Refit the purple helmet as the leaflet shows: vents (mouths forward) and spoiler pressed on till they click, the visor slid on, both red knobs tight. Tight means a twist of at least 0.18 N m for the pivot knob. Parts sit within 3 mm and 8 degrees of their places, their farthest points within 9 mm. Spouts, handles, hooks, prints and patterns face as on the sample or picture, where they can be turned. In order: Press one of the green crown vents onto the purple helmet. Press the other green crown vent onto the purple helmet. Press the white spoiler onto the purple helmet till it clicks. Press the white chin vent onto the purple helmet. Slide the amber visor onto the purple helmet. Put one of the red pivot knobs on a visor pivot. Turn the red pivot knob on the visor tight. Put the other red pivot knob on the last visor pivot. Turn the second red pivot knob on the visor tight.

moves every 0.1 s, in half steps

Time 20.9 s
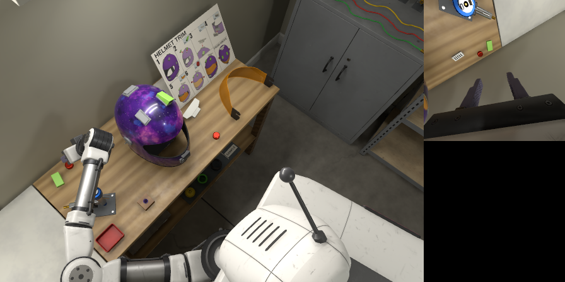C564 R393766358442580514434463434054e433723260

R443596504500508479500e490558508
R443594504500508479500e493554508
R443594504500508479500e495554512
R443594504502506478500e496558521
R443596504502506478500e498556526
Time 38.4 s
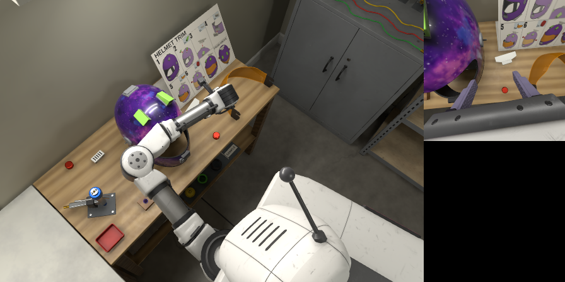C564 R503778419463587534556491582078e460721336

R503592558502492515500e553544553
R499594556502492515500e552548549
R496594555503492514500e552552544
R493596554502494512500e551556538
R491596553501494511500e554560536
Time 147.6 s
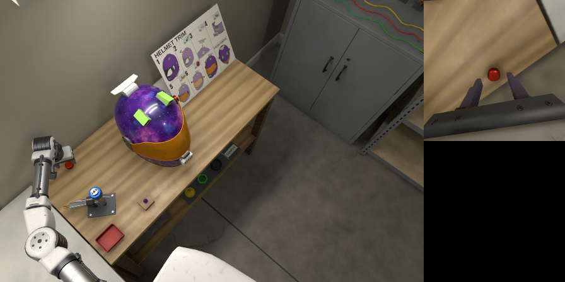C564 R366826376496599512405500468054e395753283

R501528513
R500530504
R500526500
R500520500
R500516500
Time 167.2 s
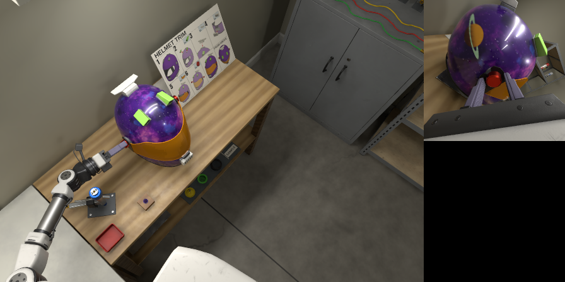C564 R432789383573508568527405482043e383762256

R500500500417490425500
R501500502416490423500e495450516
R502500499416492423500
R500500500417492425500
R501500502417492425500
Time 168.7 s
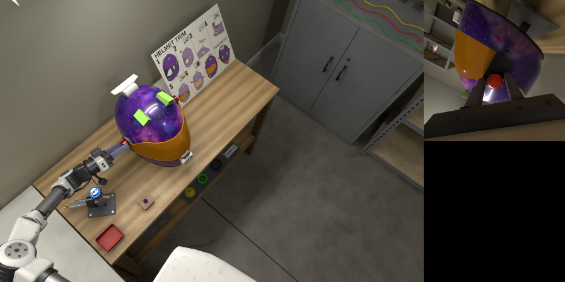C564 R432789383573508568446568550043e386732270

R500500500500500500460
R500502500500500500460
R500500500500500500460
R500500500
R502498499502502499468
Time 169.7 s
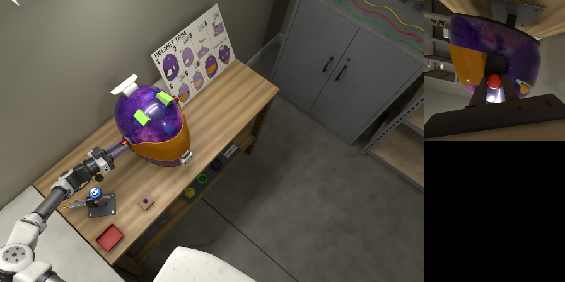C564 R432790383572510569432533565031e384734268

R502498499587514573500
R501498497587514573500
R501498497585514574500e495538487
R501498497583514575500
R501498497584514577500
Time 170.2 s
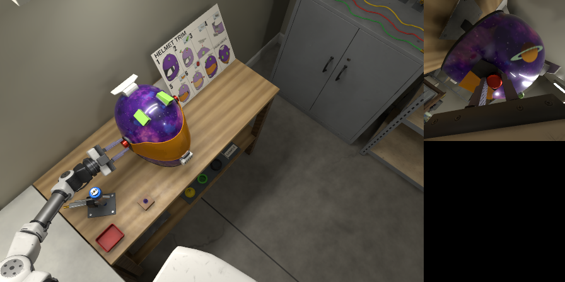C564 R432790383572508569449438560031e382745262

R501498497584514577500
R501498497582512578500
R501498497582510578500e501536490
R501498497584510577500
R501498497583510575500
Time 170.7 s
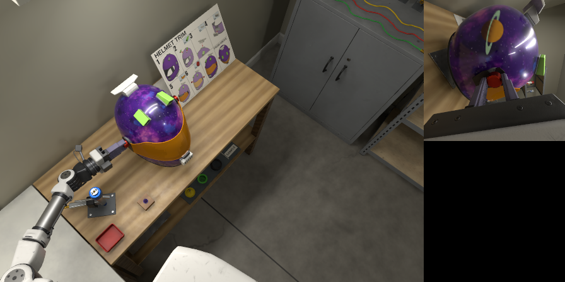C564 R432790383573508568514401497031e382757257

R501500497583510575500
R502500499583510575500
R502500499586510576500e511548491
R502500499585510574500
R500500500585512574500
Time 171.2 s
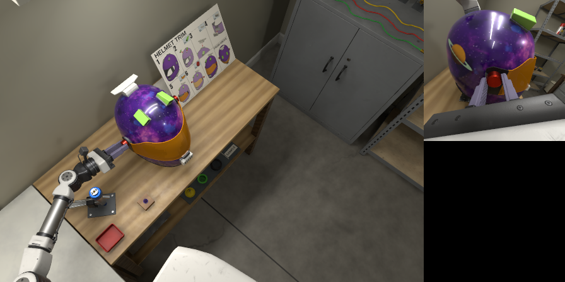C564 R432790383572509569565457438031e384768254

R500500500585512574500
R500500500585512574500
R500500500583512575500e522548499
R500500500583514575500
R500500500584514577500
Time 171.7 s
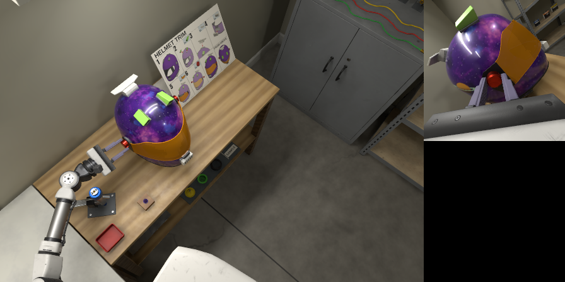C564 R432789383572508569556553436031e389781252

R500500500577512572500e521534504
R502500499549508546500
R502500499520506519500
hold
R500500500498502501500
R500500500498502501512
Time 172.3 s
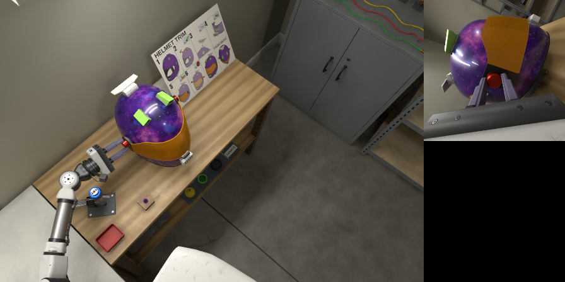C564 R432789383572507569534583455031e393787253

hold
hold
hold
R502502499493500495500
R502500499466496471500
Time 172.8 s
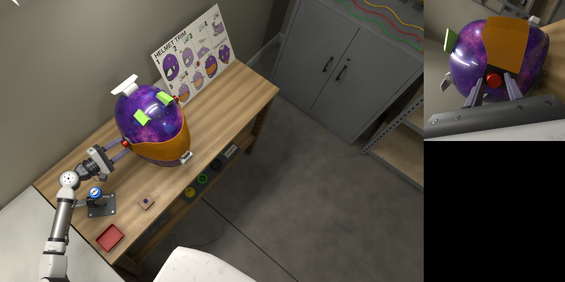C564 R432790383573508568537579451043e393786253

R500500500436494442500
R500498500421492427500e476456502
R500500500416492423500
R500500500416492423500
R500500500416492423500
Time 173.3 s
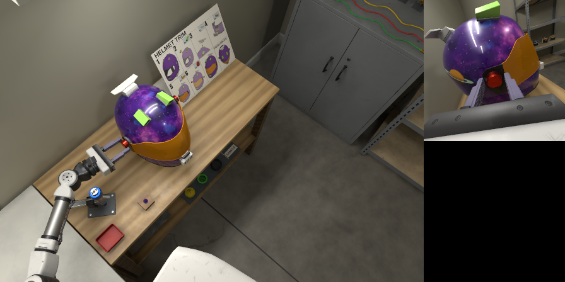C564 R432790383573508568568495427043e387776253

R500500500417490425500e481450506
R500500500417490425500
R502500499417492425500
R503500501416492423500
R500500500416492423500
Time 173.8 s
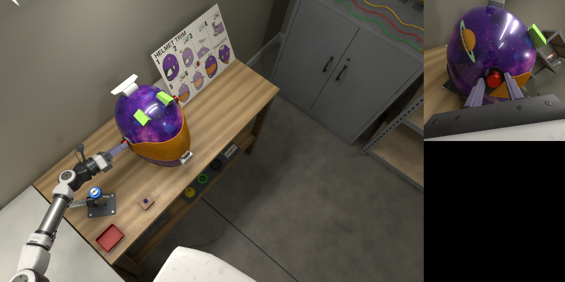C564 R432790383573508568538413469043e383765255

R500500500416492423500e491446517
R500500500417492425500
R501498502417492425500
R500500500417492425500
R502500499417492425500
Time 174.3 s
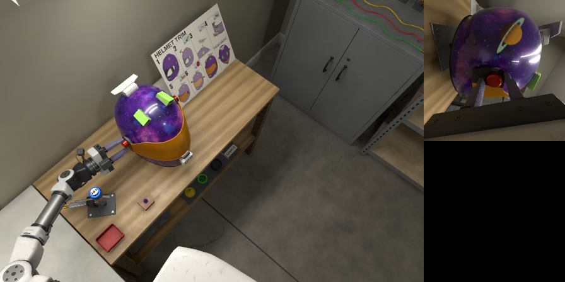C564 R432790383573508568472413540043e382752259

R502500499414492424500
R503498501414492424500e505448525
R501500502417492425500
R501500502417490425500
R500502500417492425500
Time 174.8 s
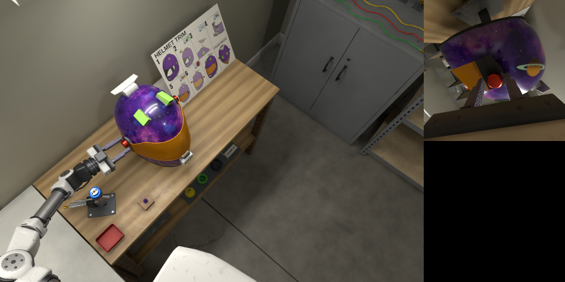C564 R432790383573508568432495573043e383741265

R502500499416492423500
R500500500416492423500e515454526
R502500499422492429500
R500498500450496455500
R500500500479498482500
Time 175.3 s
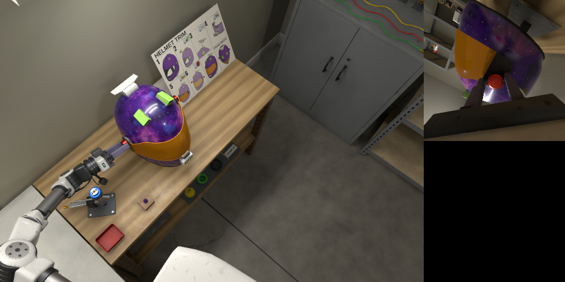C564 R432789383573508568447569550043e386732270

hold
R500500500501500502460
R500500500501500502460
R500500500500500500460
hold
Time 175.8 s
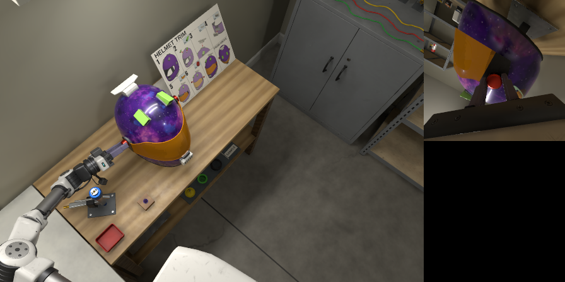C564 R432790383573509568446569549031e386732270

R503498498502502499468
hold
R502498499507502505500
R502498499534504529500
R502498499563508556500e490524483
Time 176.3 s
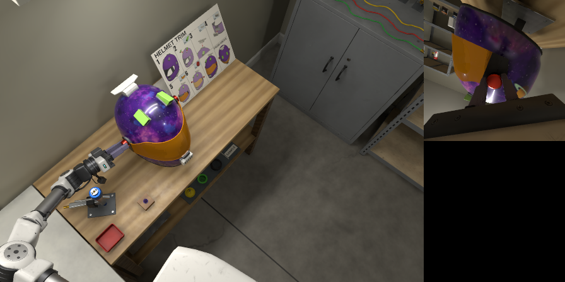C564 R432790383572509569438553558031e385733269

R502498499581512572500
R502498499586514576500
R501498497588514575500e492542482
R501498497585514574500
R501498497583514575500
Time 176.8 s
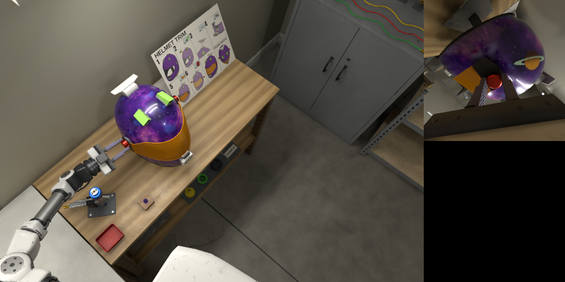C564 R432790383571508570440457567031e382743263

R501498497582514578500
R501498497582514578500
R501498497582512578500e499536487
R501498497584512577500
R501498497584510577500
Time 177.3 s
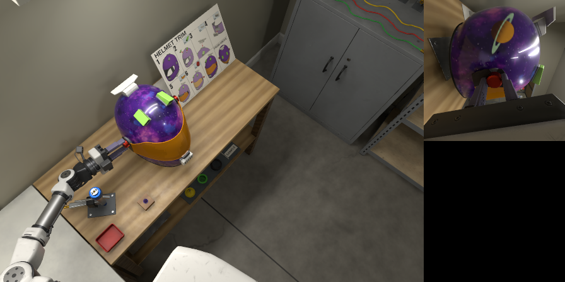C564 R432790383573508568499401513031e382754259

R501500497583510575500
R502500499583510575500e507544487
R502500499583510575500
R502500499585510574500
R501500497585512574500
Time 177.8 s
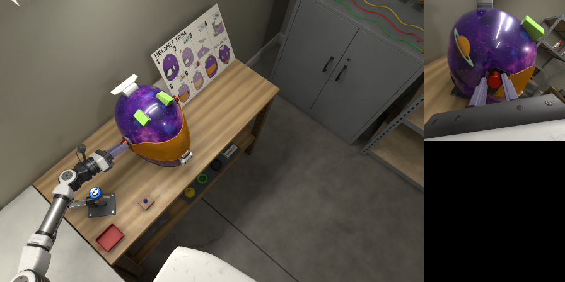C564 R432790383572509569558438447031e384766255

R501500497585512574500e517550493
R500500500586512576500
R500500500587510578500
R502502499587512578500
R500500500587512578500e521544500
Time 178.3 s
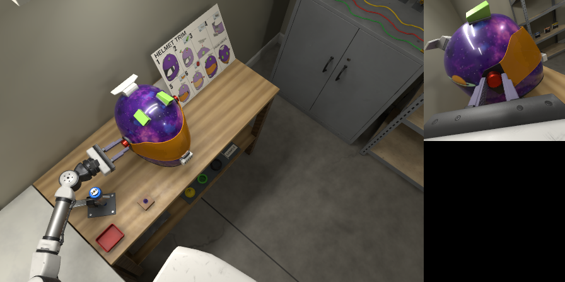C564 R432790383572508569563532429032e388778253

R502500499585512579500
R503500501580510574500
R503500501553508550500
hold
hold
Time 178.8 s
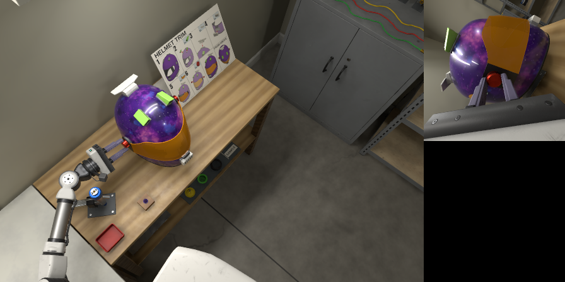C564 R432789383572508569535581453031e392786252

hold
R503500501515504515500
R503500501529504527500
R503502501524504523500
hold
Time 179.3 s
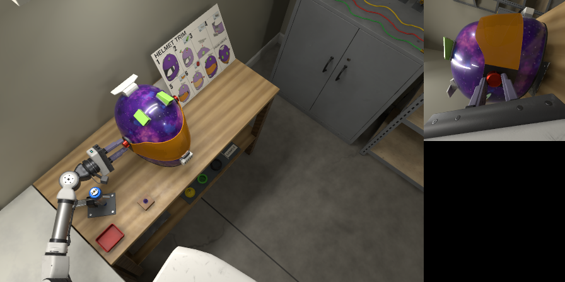C564 R432789383572507569525590465031e394788253

hold
hold
R504500500499502503523
hold
hold
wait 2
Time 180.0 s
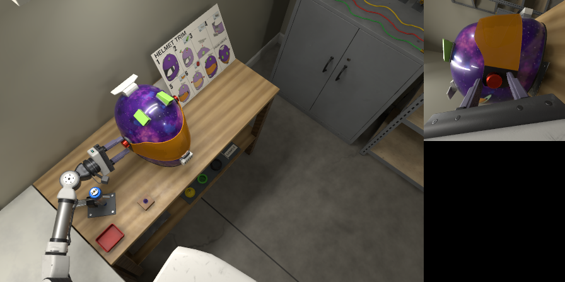C564 R432789383573508568523591465054e394788253

hold
R497500499
R496500497496500497500
R493500495491500491500
R490498490484498484500
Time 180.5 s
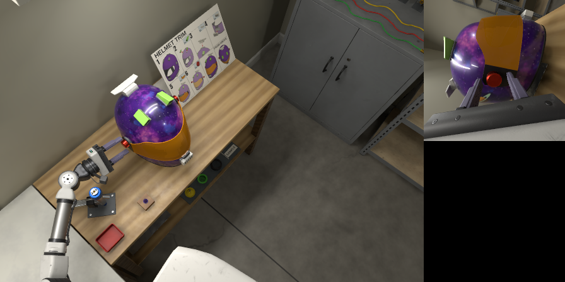C564 R431789382573508568527588461054e393787253

R482496485479498479500
R479494479476498477500
R476484477477498479540e478474478
R468468472480498484540e475468472
R463446466487498489540e473464467
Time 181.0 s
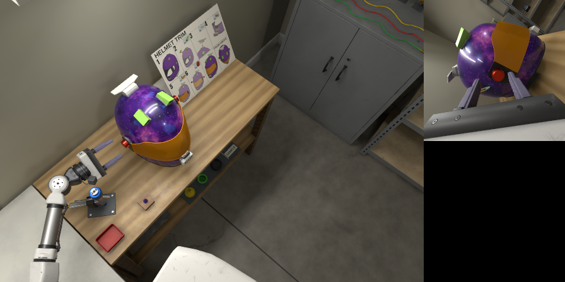C564 R425785376573508568542573446066e389783247

R457428460494500494540
R455420461498500497537
R457422464
R467440470
R479460479
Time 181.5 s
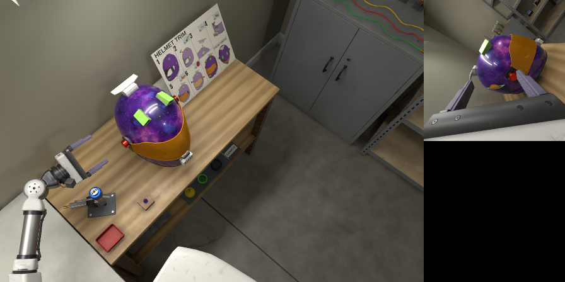C564 R415767367573508568544571445094e383774239

R490478490
R495490496
hold
hold
hold
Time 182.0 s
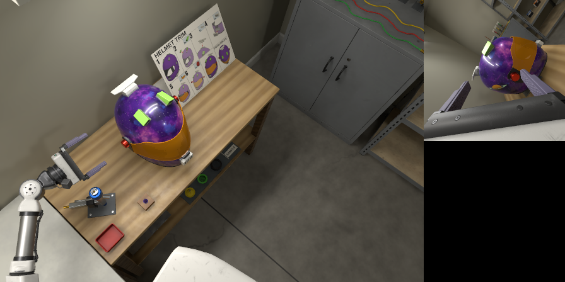C564 R414765366573508568544571445110e383773237

hold
hold
hold
hold
hold
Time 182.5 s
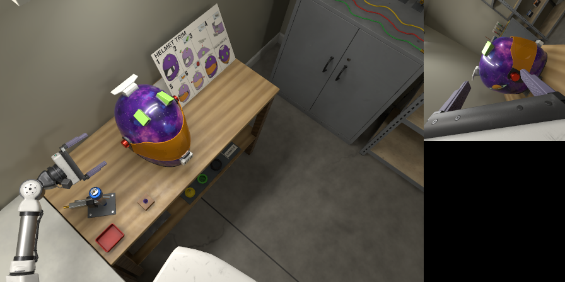C564 R414765366573508568544571445110e383773237

done
